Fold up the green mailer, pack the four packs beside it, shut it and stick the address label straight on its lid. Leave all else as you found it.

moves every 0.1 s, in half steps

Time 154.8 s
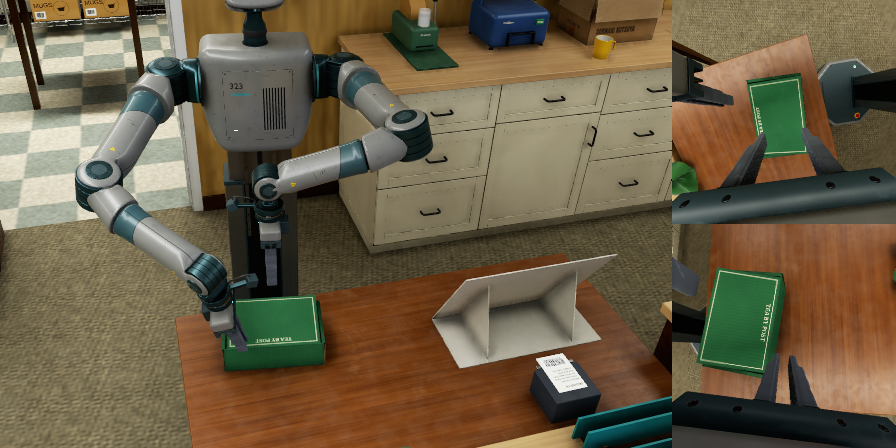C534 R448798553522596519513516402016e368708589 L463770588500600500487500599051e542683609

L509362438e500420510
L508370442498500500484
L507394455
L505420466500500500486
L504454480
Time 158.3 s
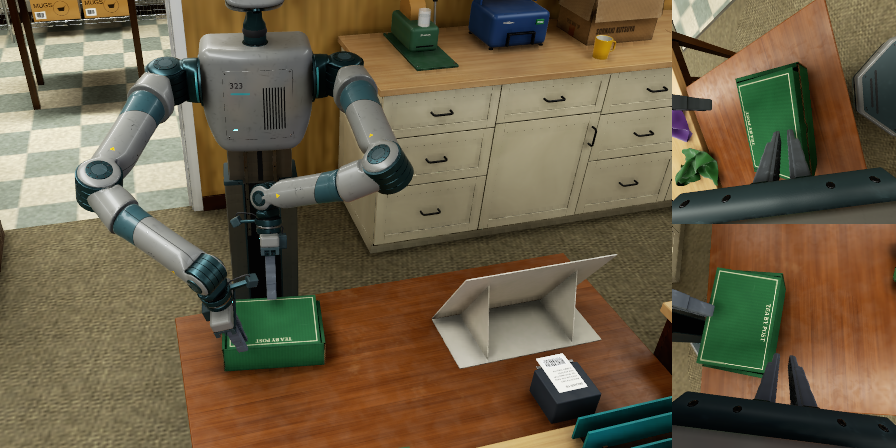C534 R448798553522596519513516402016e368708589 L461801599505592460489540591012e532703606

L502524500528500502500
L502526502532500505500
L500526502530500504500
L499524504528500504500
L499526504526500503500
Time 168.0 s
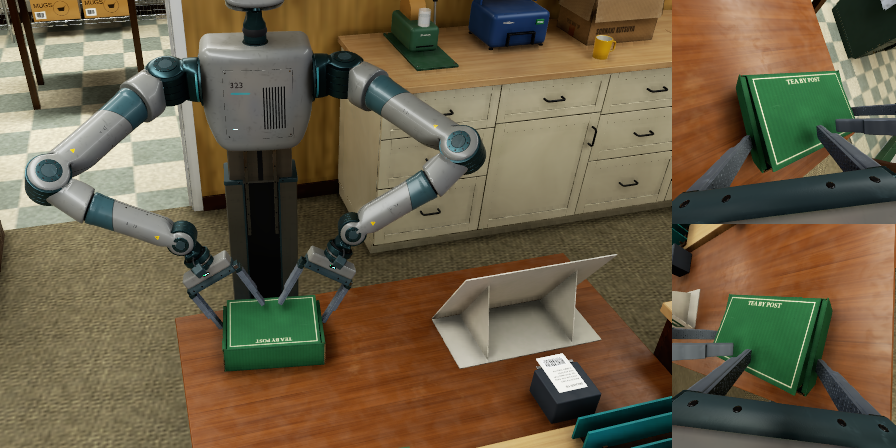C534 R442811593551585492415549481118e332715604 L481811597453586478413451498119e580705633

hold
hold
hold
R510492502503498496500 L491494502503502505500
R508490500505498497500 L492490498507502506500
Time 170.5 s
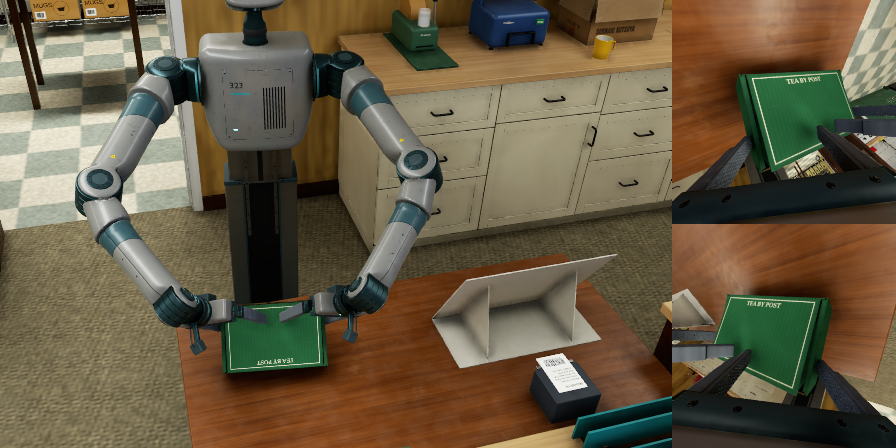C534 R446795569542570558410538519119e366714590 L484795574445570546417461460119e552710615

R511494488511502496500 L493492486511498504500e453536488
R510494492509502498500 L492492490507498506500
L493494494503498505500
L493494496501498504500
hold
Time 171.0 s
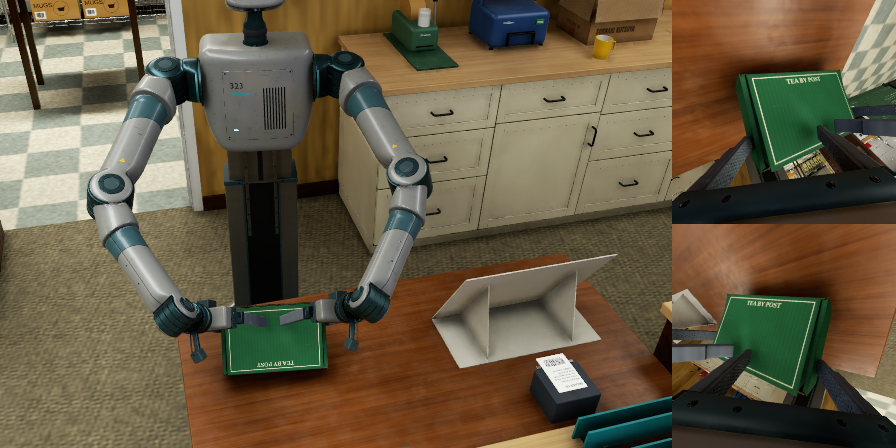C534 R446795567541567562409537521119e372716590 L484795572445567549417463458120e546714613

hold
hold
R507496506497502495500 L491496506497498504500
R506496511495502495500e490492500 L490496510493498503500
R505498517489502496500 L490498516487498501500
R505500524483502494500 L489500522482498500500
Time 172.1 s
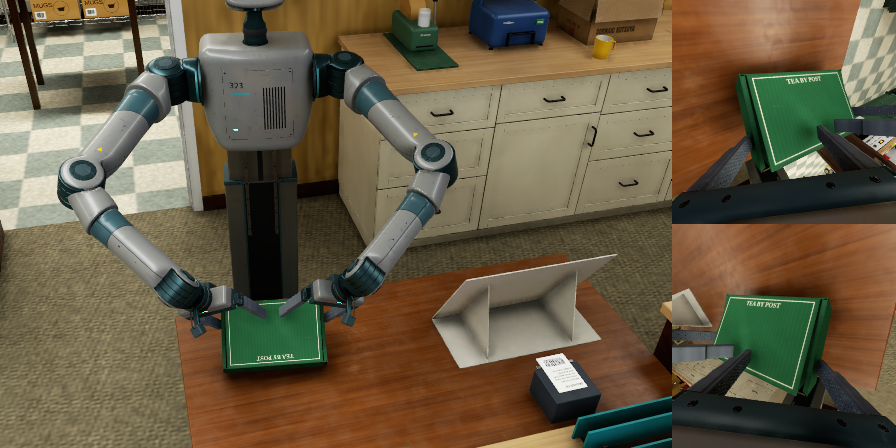C534 R445797575543578545410543511119e355709592 L483797579447578533416457467120e563707621

R503510546465500491500 L487512542464500499500e553472531
R503512544465500491500 L487514542465500499500e543478527
R503516544465500493500 L487516542464500499500
R504518542465502493500 L488518540463500501500
R502520541465500493500 L488520540463500501500
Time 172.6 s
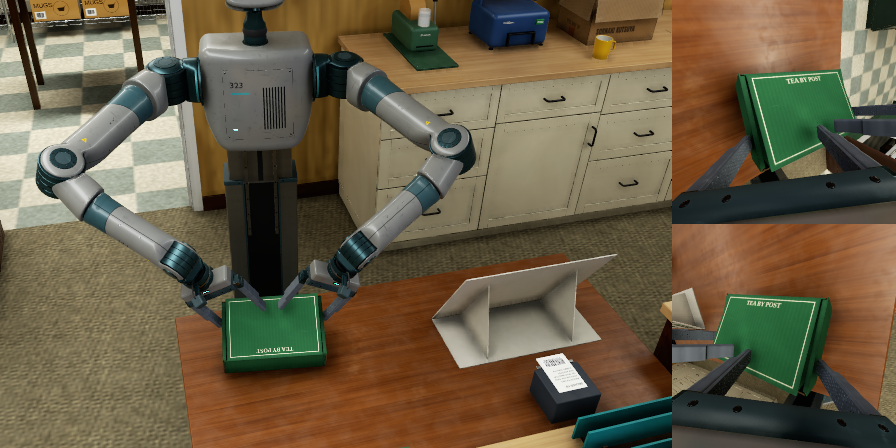C534 R444802583545586524412547499119e344703595 L482801587450586512414453479120e573700627

R502520539467500491500 L488522536465500501500e523488517
R502520539467500491500 L489522534467500499500e519504516
R505520536471500492500e479518514 L489522532469500500500e519520516
R506520532473500492500e474538517 L488520530471500500500e518528520
R504518527477500493500 L488518526475500503500e516536520
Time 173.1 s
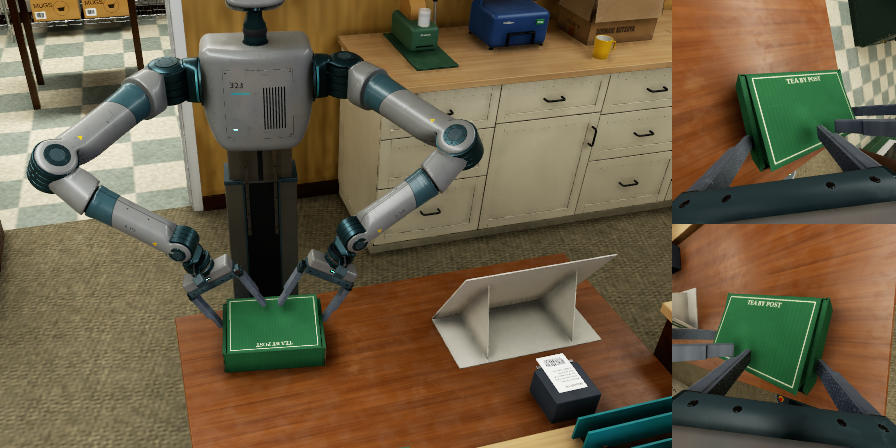C534 R443807589548587504413548488119e339703598 L481807594453588491413452491119e577700630

R505514524479500494500 L487516522479500504500e518540522
R506512520483500494500 L488512518483500503500
R507508516485500495500 L489510514485500503500
R508506512489500494500 L490506510489500504500
R506502509493498494500 L492504509491500504500
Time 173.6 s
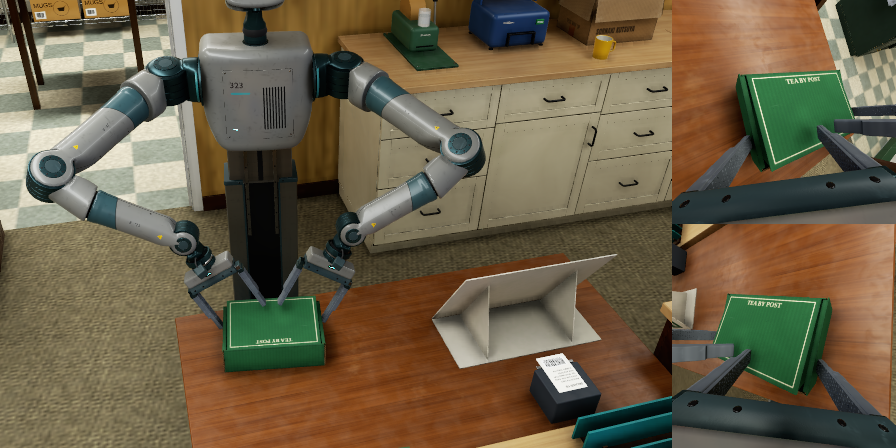C534 R443810592549587492414548482119e335711602 L481810597454586480412452497119e581708635

R500500508 L502502509
R492500507499498496500 L511504508
R487500503 L515510507
R481500502 L515516505
L509522504
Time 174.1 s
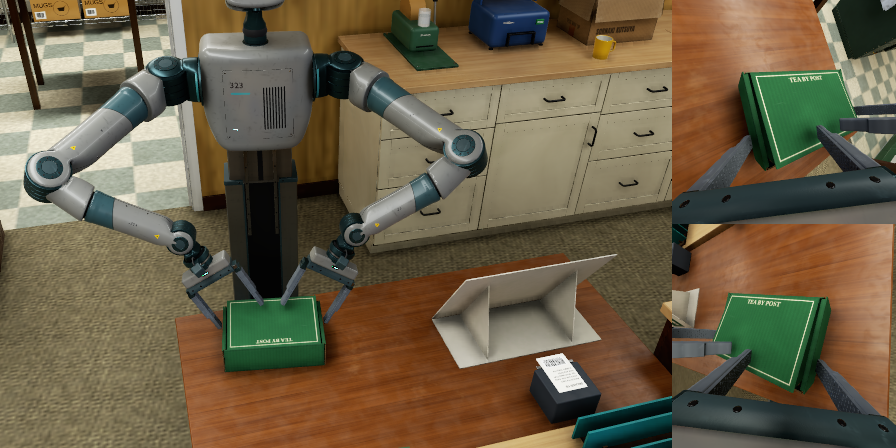C534 R441811593551586492415549481117e332712604 L483812598453585478413451498118e583710638

L505522503
L502516502
L502510502
hold
hold
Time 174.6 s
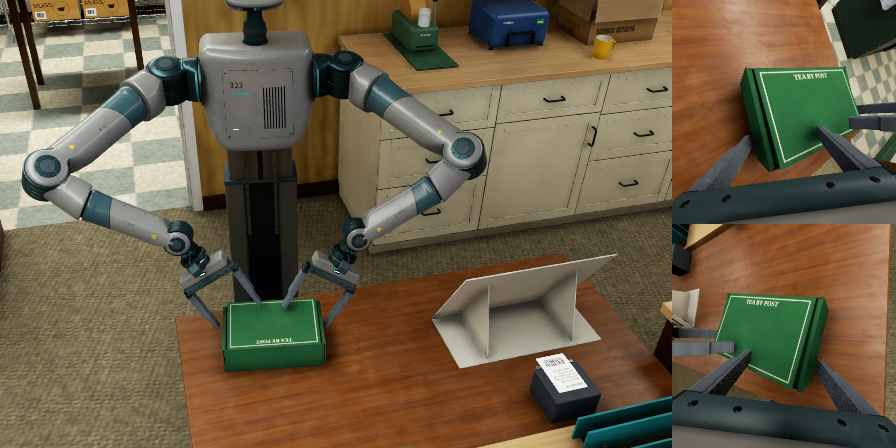C534 R440811593551585492415549481117e331712604 L483815598452585478413450498119e583712639

R500498502
hold
R498486502 L502506500
R496464501e495470497 L502516500500502498500
R493440496501502504500e498444489 L502526498
R488424487503502513500 L500528498
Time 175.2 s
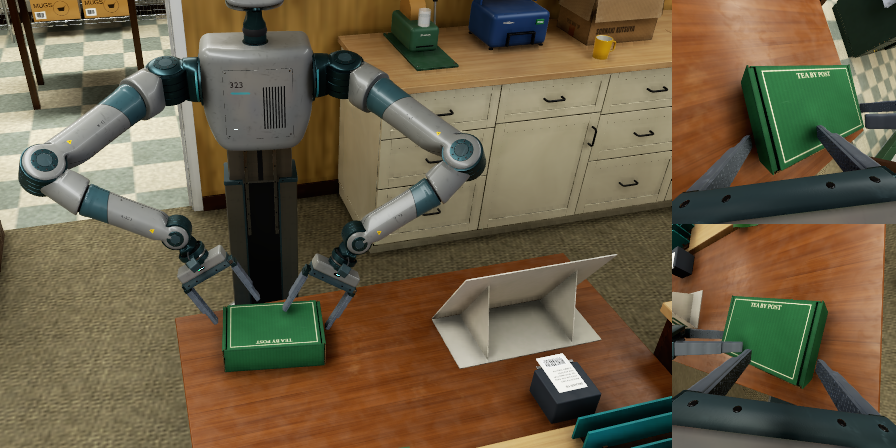C534 R439805592550586492414548481117e330708604 L484818598452585479413451498119e582713638

R485432474506504528500 L500524498
R483458464509504545500 L500514498
R482484459511504555483
R481498455512504562500
R480500457512504558471e634444446 L502492498e495504497
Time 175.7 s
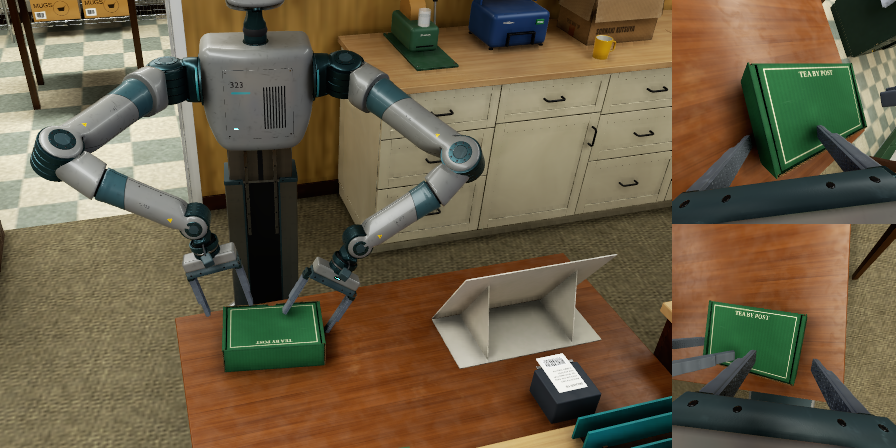C534 R435798584520598496403519486086e345692594 L483820597451584479414449499119e582715638

R483500464510504549500 L504466499e505470495
R487498475507502536468 L506432501e509444494
L505400503e513420495
R495496497500500508481 L499382504499508496500e510400490
L493374496496520491500e491378474
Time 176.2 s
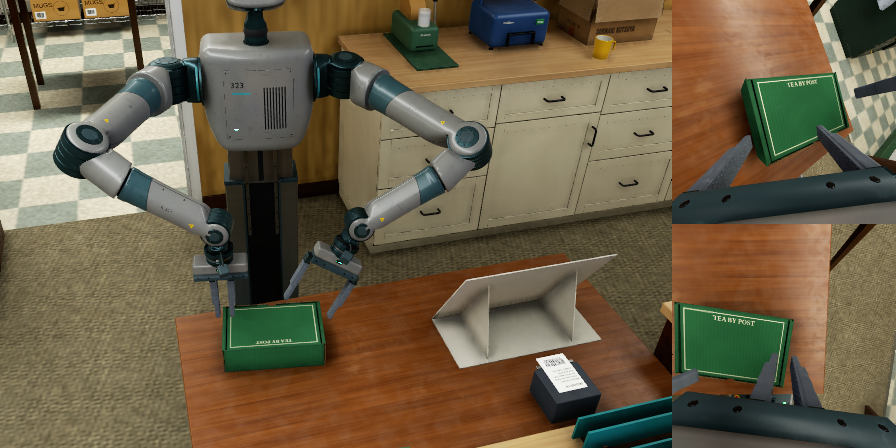C534 R434798580500600500401500488023e361686589 L485804597452585479413451501118e584704638

R498498502e500504500 L480374488493540482500e466372456
L466382477493562476500e437366438
L457388469490578469491
L452392464488588467500
L450392463489590465474
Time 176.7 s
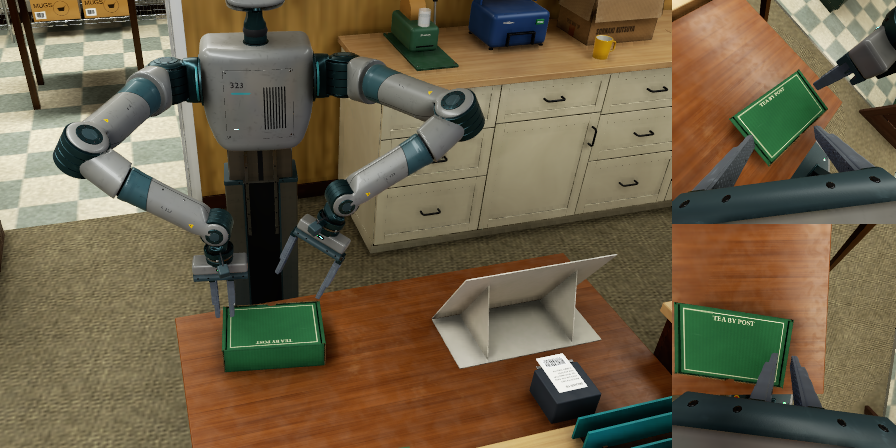C534 R434798580500600500401500488023e362685589 L478780591463593493416470545095e573678627

L452392466489590465500
L454390464489588465482
L457390462489588465500e389430456
L457392460489586465482e387432462
L457396460488586467500e386438468
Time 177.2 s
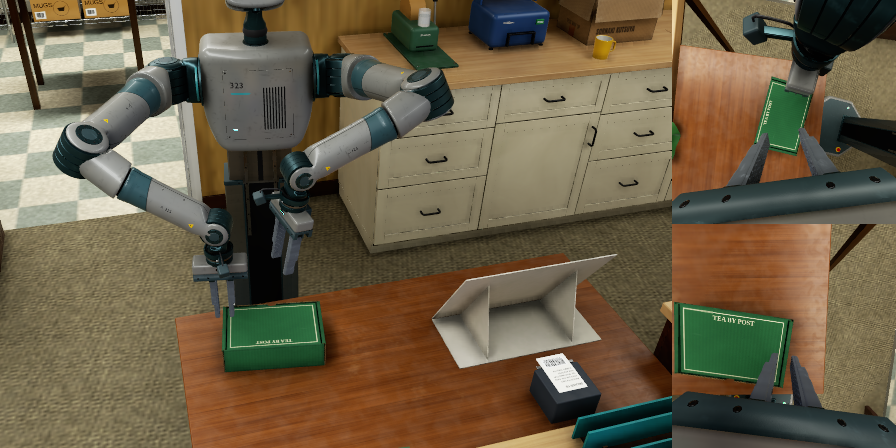C534 R434798580500600500401500488023e362685589 L470760583483599502450490586054e552661617

L463408464490576471482e402448478
L471426472490560478500
L484450480493540484483
hold
L498490498
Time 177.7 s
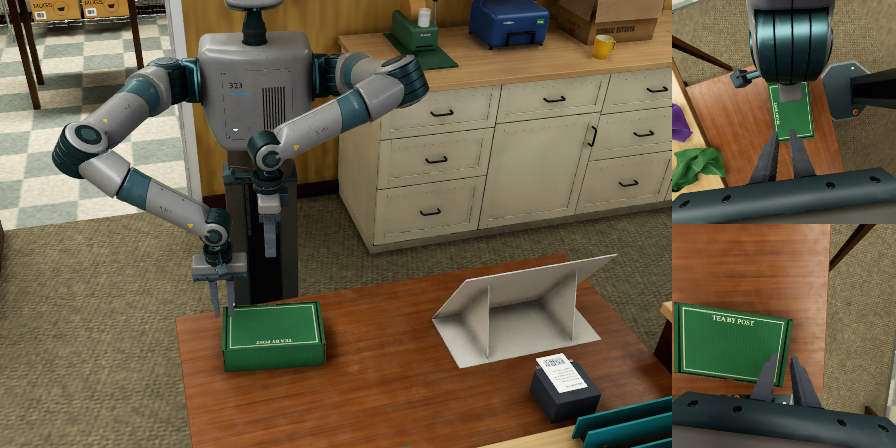C534 R433798580500600500401500488023e362685589 L464746577500600500488500599019e537652614

hold
L500498502500500500493
hold
hold
hold
L502498502
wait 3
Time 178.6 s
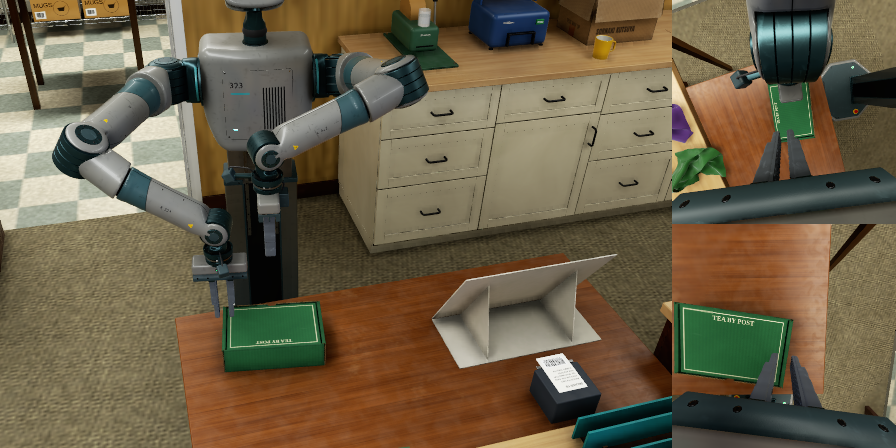C534 R433798580500600500401500488023e362685589 L464746577500600500488500599012e537652614

hold
B503505502
B508514506
B514525511
B520535516
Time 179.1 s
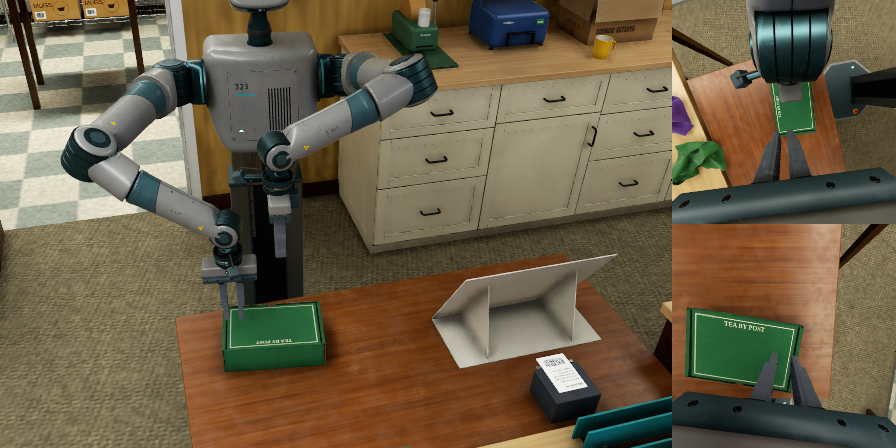C534 R443798577501600500401501486023e369686585 L473746575501600500486500599012e544652614

B525543519
B529550522
B531556525
B533559526
B534561527
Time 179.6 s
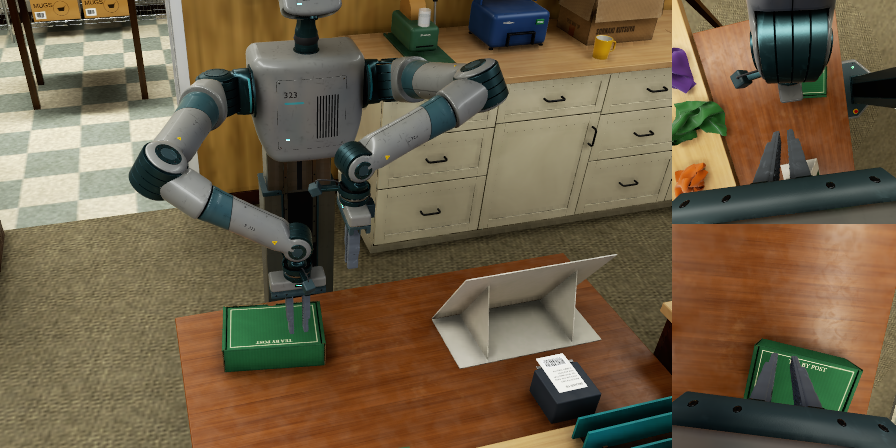C534 R485798566500600500403500477023e408686569 L516746567500600500477500597012e580652612

B534560527
B533558526
B531554524
B528549522
B523541519
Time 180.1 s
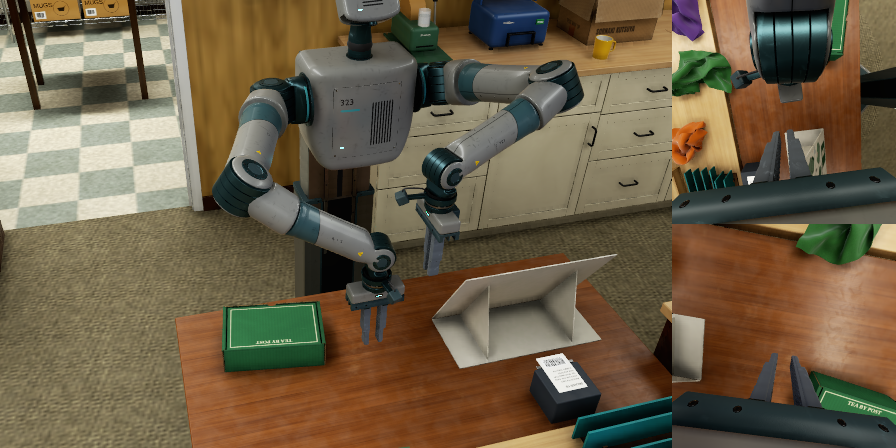C534 R529798559500600500405500469023e453685555 L560746562500600500469500595012e620652613

B518532515
B513522510
B507511505
hold
hold
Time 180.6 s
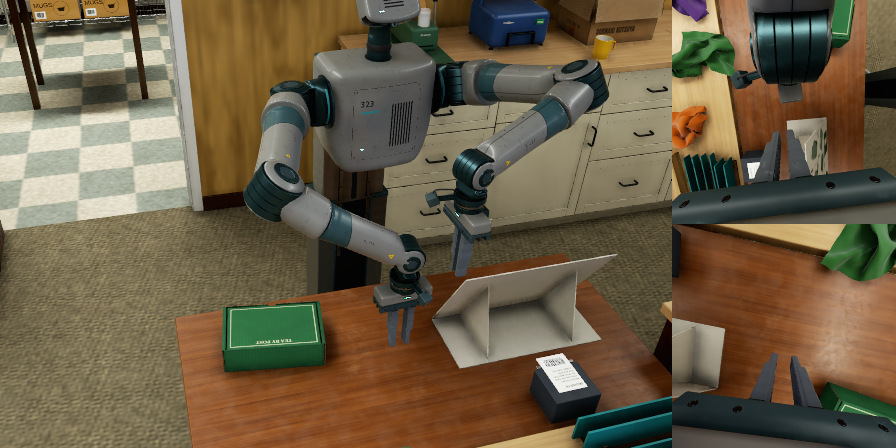C534 R541798558500600500406500467023e469685551 L572746562500600500467500594012e634652614

hold
hold
hold
hold
hold
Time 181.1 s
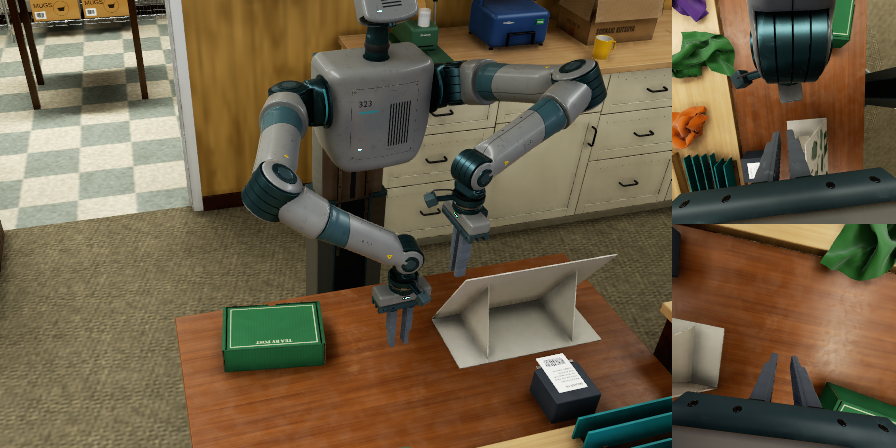C534 R541798558500600500406500467023e469686551 L572746562500600500467500594012e634652614

hold
R501498503499498497500
R513504499497490492500
R532510497494478484500
R556516492491460472500
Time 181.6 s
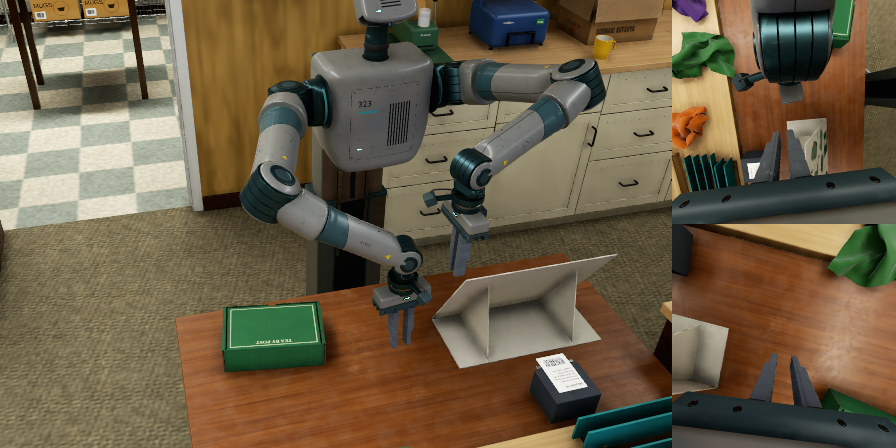C534 R543799558504600499407503462023e468687551 L571746562500600500467500594012e634652614

R575520490488448464500
R584522489484436458500e482542501
R586522488478432455500e484544502
R584518489474428455500e486544502
R578512491470428456500e488544503
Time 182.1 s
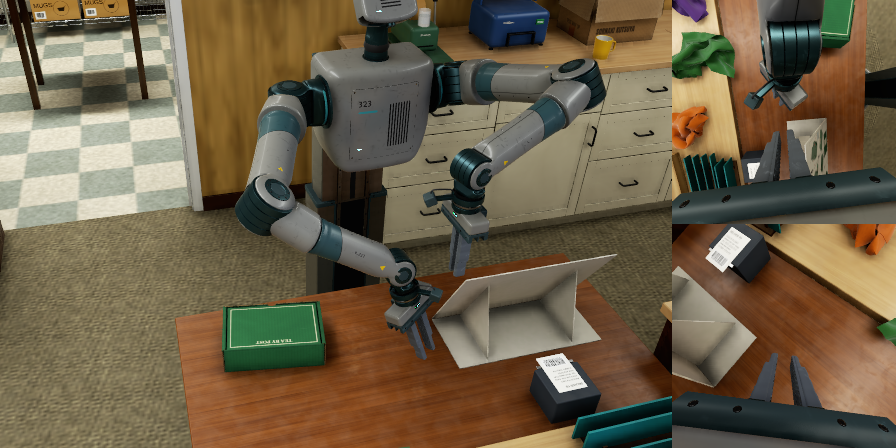C534 R561804555536593496440520422023e465694551 L571746562500600500467500594012e634652614

R573508493466428458500e492538503
R568506495461430460500e497534503
R563504497458430461500e503538503
R559504500456430465500e503536503
R556502503454432466500e505540504
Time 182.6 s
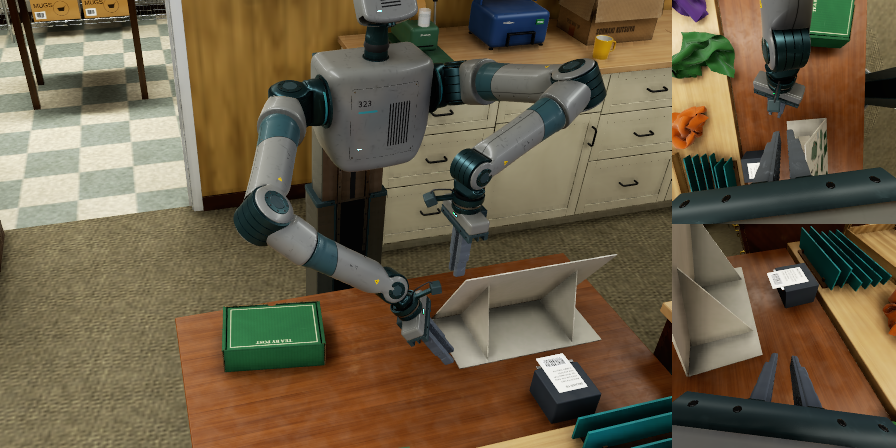C534 R573805554559580497485507401023e464701552 L571746562500600500467500594012e634652614

R555502505451434467500
R552500506448436465500
R551500508447438467500
R551500508445440466500
R551498508442442467500
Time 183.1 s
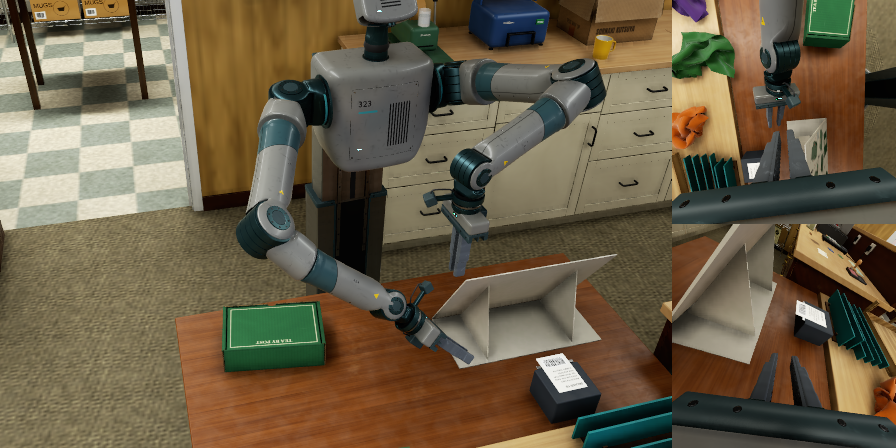C534 R586806555578562504532465412023e465711553 L571746562500600500467500594012e634652614

R553500509439444466500
R556498508437448465500
R560498507438452463500
R567496508436454462500
R575496509435458460500
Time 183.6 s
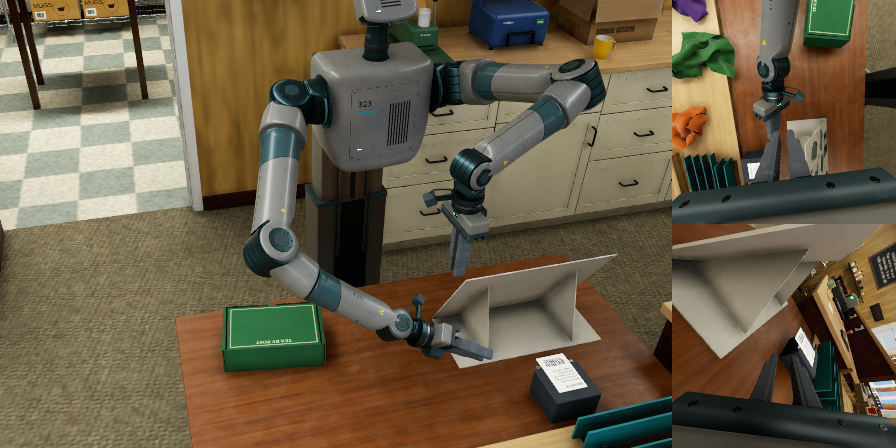C534 R598806556589544512544424452023e467728558 L571746562500600500467500594012e634652614

R585498510433462459500
R599502514435470455500
R607508515439478455500
R596512517452488461500
R577512515466496469500
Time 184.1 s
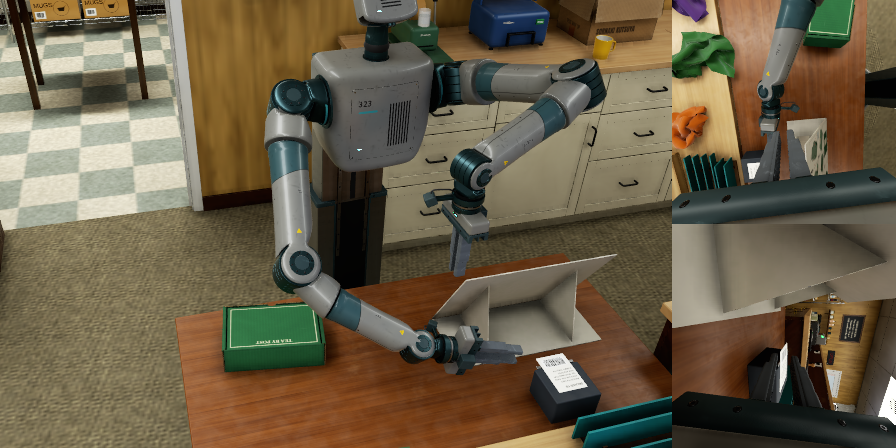C534 R616807558596524516525403495023e480751571 L571746562500600500467500594012e634652614

R546506510481500483500
hold
R506498501
hold
hold
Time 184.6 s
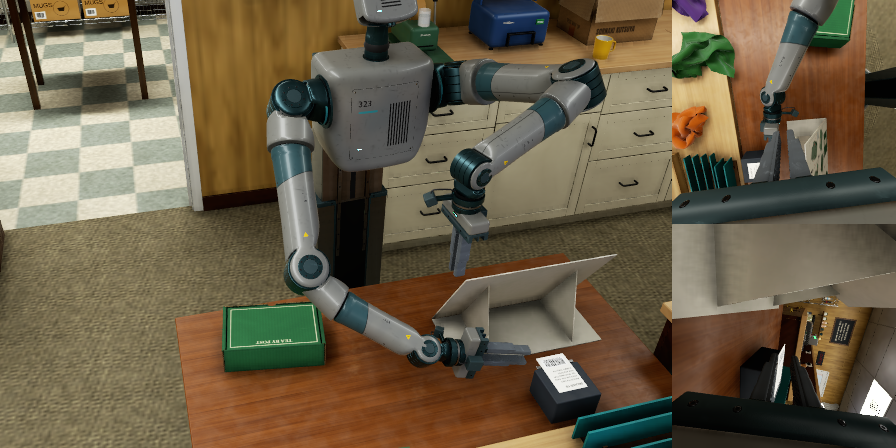C534 R622808559597518515517402503023e485758576 L571746562500600500467500594012e634652614

hold
R518500504
R537504506
R551508508
R551508508
R545508507
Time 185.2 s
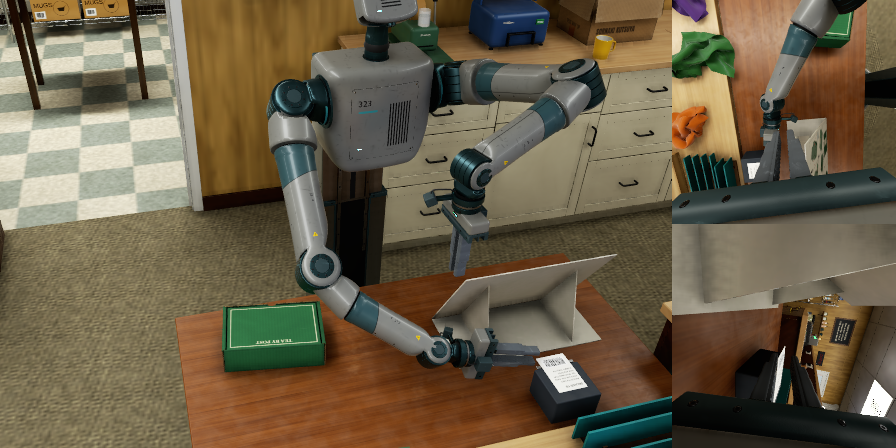C534 R628809560597517515517401502023e493758578 L571746562500600500467500594012e634652614

R536504507
R524502506
hold
hold
hold
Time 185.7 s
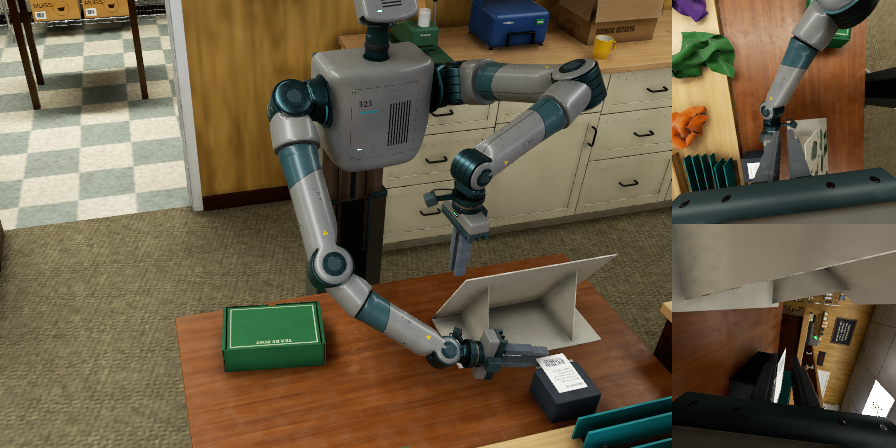C534 R634811561597517515517402502023e499759581 L571746562500600500467500594012e634652614

R499496502500500500476
hold
hold
hold
hold
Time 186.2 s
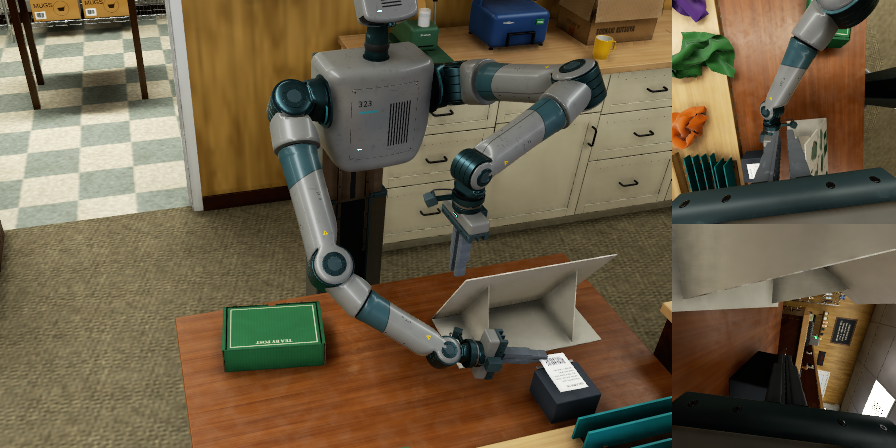C534 R634811561597518515517402502000e499758580 L571746562500600500467500594012e634652614

hold
R497476503
R497452503
R497420501
R497402501
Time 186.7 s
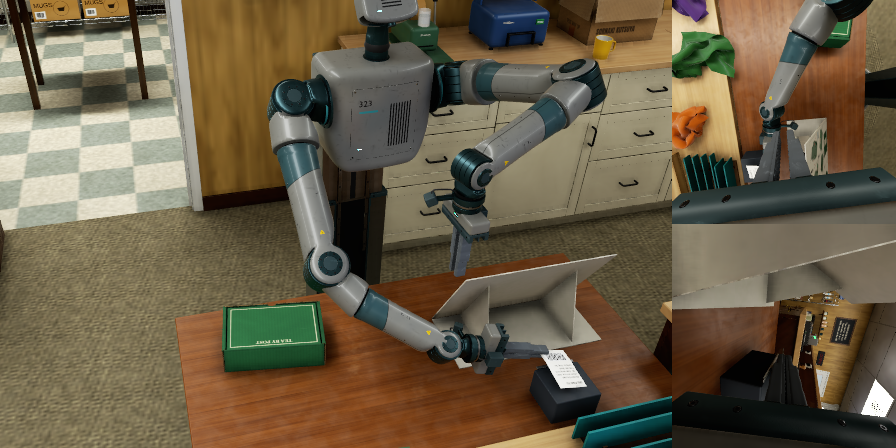C534 R634805561597518515517402502000e496756577 L572746562500600500467500594012e634652614

R499386502e468436444
R498382504e472430446
R498396504e479436453
R498420504e488450468
R497452503e495470482
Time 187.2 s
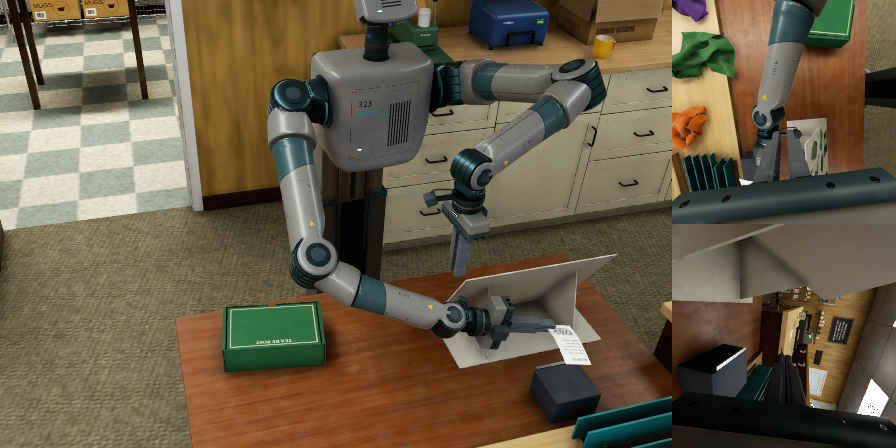C534 R634783561597518514518402502000e489743567 L571746562500600500467500594012e634652614

Re501486492
R499490502
hold
hold
hold
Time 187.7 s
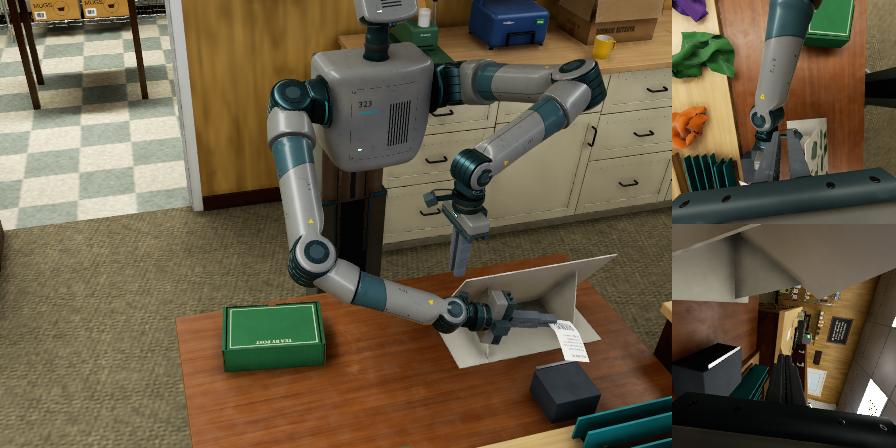C534 R634781561597518515517402502000e489741566 L571746562500600500467500594012e634652614

B499498499
B495491496
B488481491
B482470485
R486492503499500497500 B476461480
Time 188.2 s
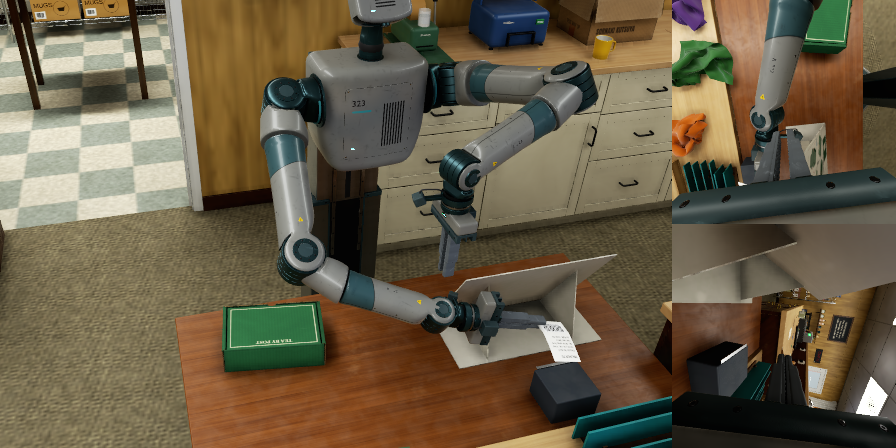C534 R627781560597518513518402502000e477741568 L565746562499600500468500595012e624652613

B471454476
B467448473
B465444471
B463441470
B463441470
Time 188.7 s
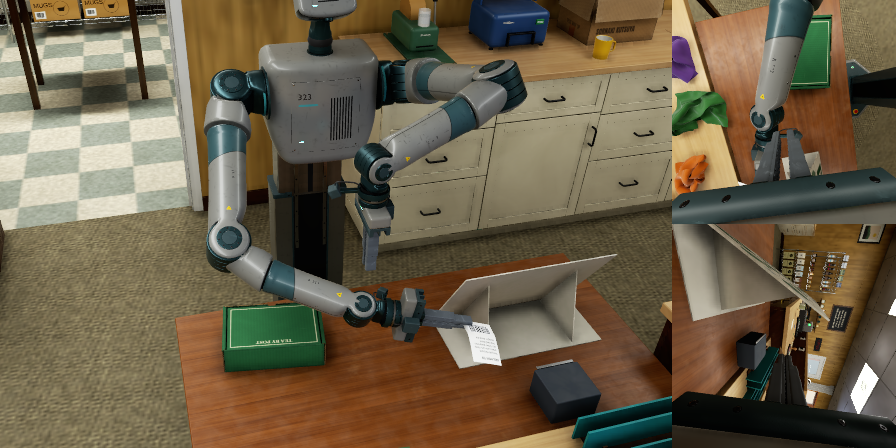C534 R578781557598517503517401500000e435742580 L517746566500600500478500598012e585652610

B464443471
B466447472
B469451474
B474458478
B480466483
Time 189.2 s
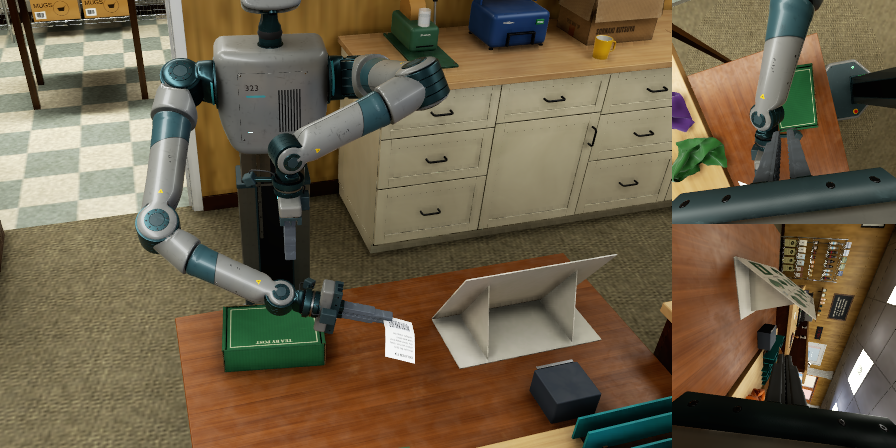C534 R533780560598517494517401499000e394742596 L473746575500600500488500599012e546652612

B485476488
B492486493
hold
hold
hold
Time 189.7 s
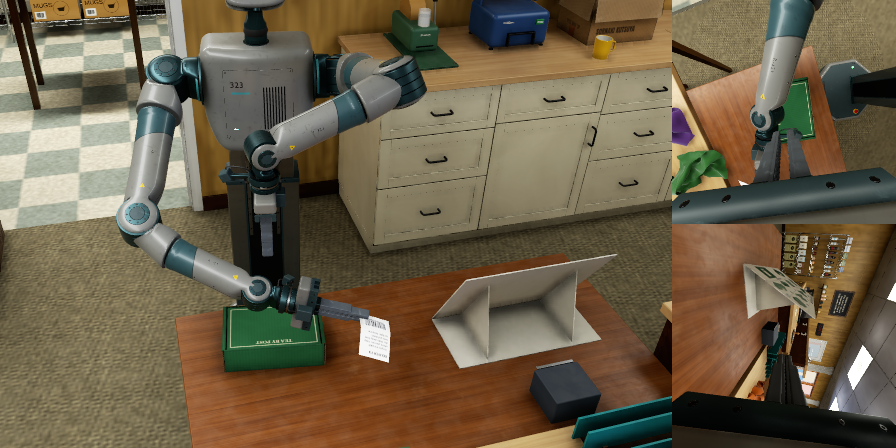C534 R523781561598517491517401498000e384742600 L463746577500600500490500600012e536652612

hold
hold
R475496516502500498500
R452500528 L500498502
R419506544507498497500
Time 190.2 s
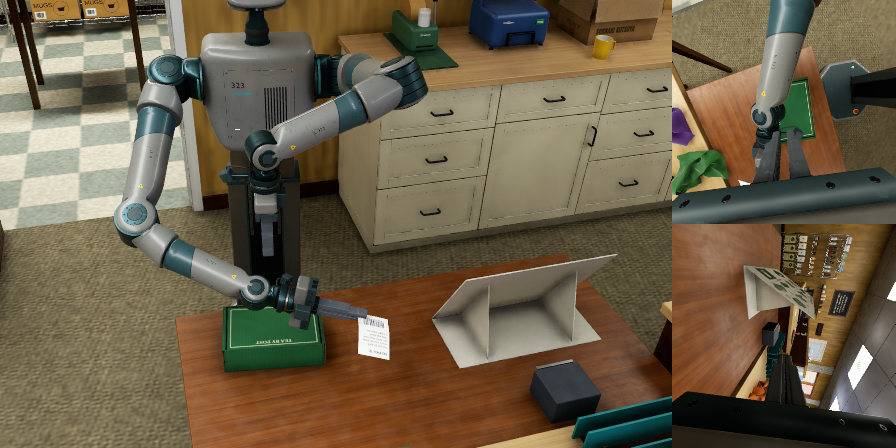C534 R521781562598517491517401497000e380742601 L463746577500600500490500600012e536652612

R394508558509496498500
R373508568511496496500
R364508576511496496500 L497502504
R359510578511496494500 L499520504
R357512577511496494500 L501546504
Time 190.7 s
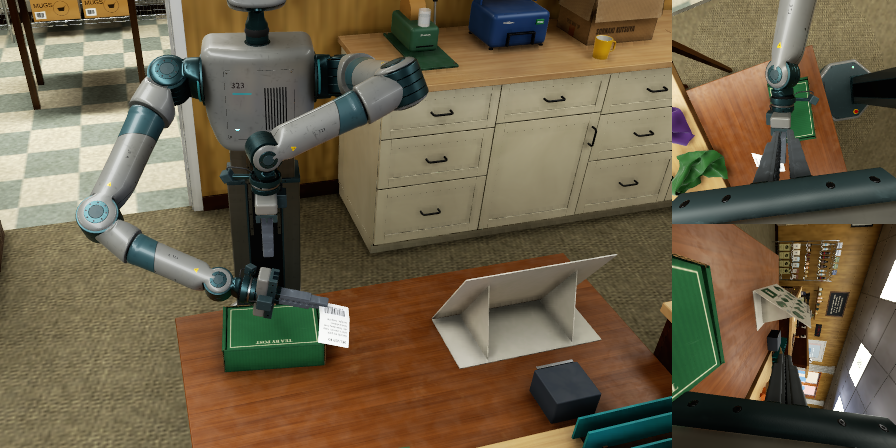C534 R496783575599515494515402491000e354745608 L463747577500600500490500599012e536653612

R358514573511494494500 L502582502500498500500
R358518573511494494500 L504612503e486566475
R359522571511494496500 L502634502500496500500e483578472
R363528568511496496500 L502644502e482582474
R387538558509496496500 L502642502
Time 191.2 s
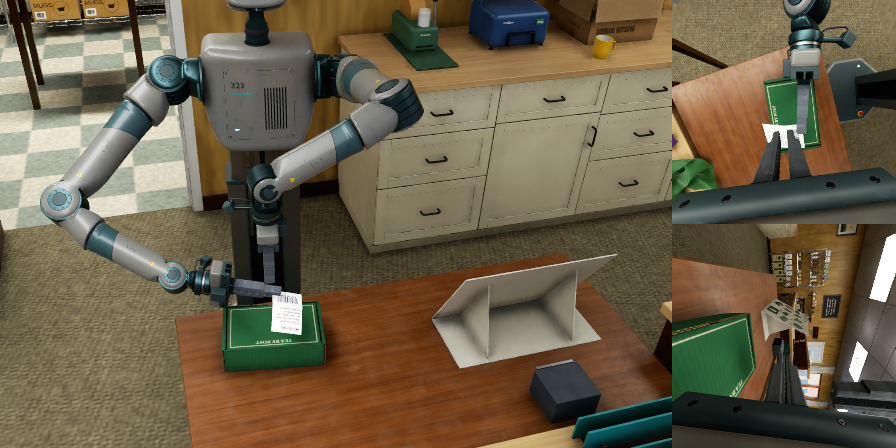C534 R466787589599513497512402483000e328744624 L463769577500600500488500599012e534665608

R420552548 L503632505498498500500
R461562533 L503608505
R489566524502498498500 L504580503
R507560520e523534508 L504546501
R509552520
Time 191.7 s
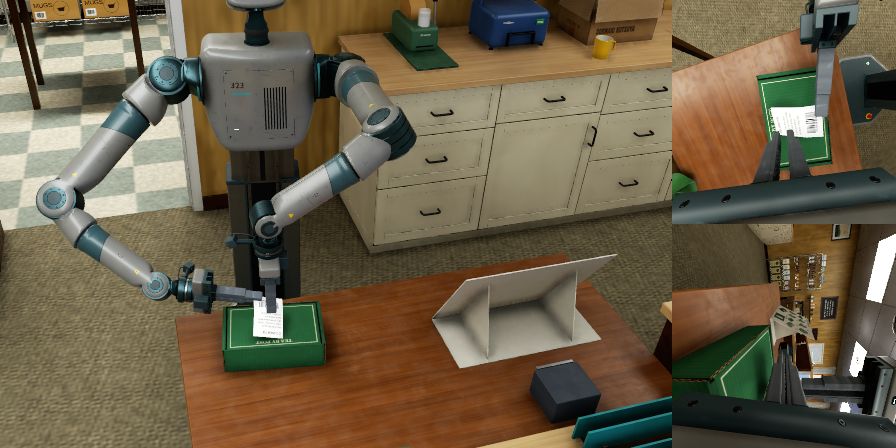C534 R456798596599511499511402481000e324750632 L463790577501600500487500599012e531680604

R507542518 L502504502
R503538517
hold
R503512507
hold
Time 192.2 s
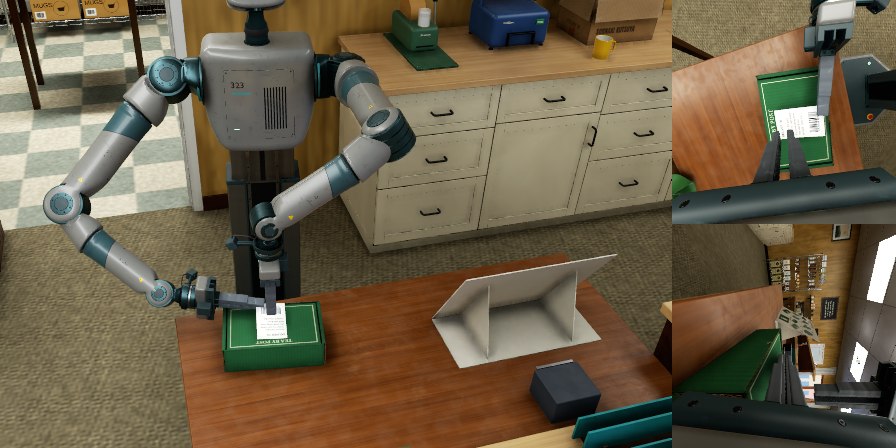C534 R456806599599511499510403480000e326754634 L463792577500600500487500599012e531680604

hold
hold
hold
hold
L502516502e491514496
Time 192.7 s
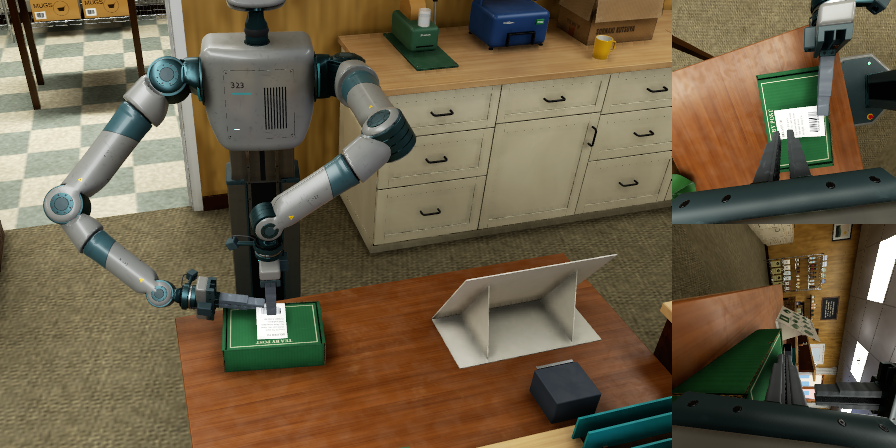C534 R457806599599511499511403480000e326754634 L463792577500600500487500599012e531680604

L502536502e491524496
L502562502e483548493
L500578502e487556495
L500580502e483560493
Re501506496 L502574502500500502500e484558497
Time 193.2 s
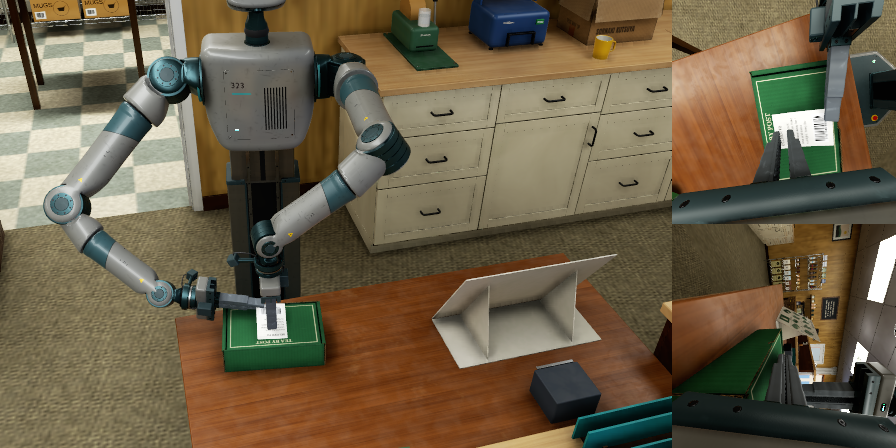C534 R457807599599511499511403480000e326754634 L463806577500600500487500599012e528688603

L500556502
L502540502
hold
L502510502
L502506502
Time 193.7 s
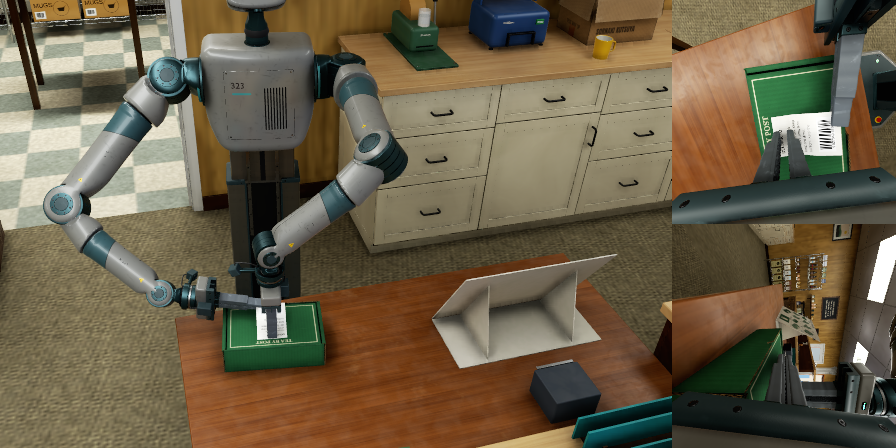C534 R457806599599511499511403480000e326754634 L463812577500600500487500599012e527694603

R502498502500500500510
R502498502500500500509
hold
hold
hold
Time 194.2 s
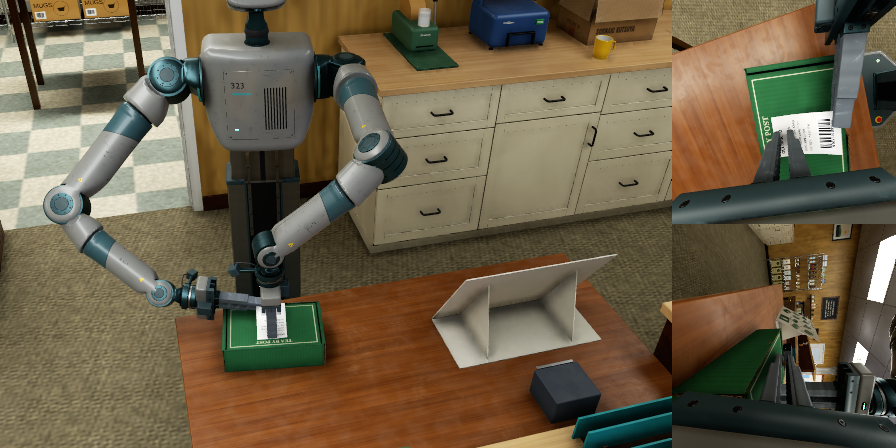C534 R457806599599511499511403480008e326754634 L463812577500600500487500599012e527694603

hold
hold
hold
R502498500
hold
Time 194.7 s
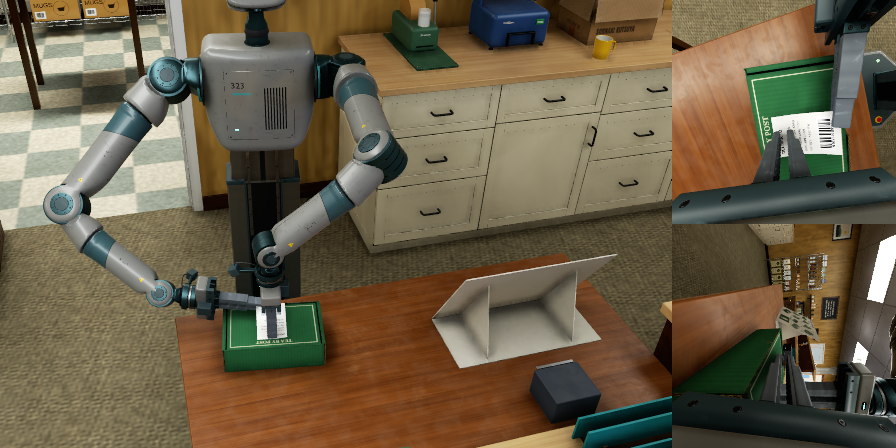C534 R457806599599511499511403480008e326754634 L463812577500600500487500599012e527694603

hold
R500494520
R498488544
R492478574
R484466588
